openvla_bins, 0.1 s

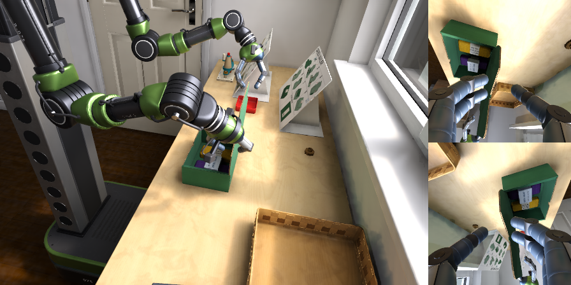R 45 9 741, 20 34 92, -91 -29 30, 32, tips 0 -25 146, 12 24 147, -12 24 147. L 132 -215 1051, -5 100 2, 100 5 2, 33, tips 0 25 145, 12 -25 147, -12 -25 147. Base. Camera 698, 5 -80 -60

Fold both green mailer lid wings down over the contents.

129 130 134 128 128 128 61 128 130 128 128 127 129 128 127 129 127 134 128 128 128 128 62 128 127 128 128 130 128 128 130 128 128 128 128
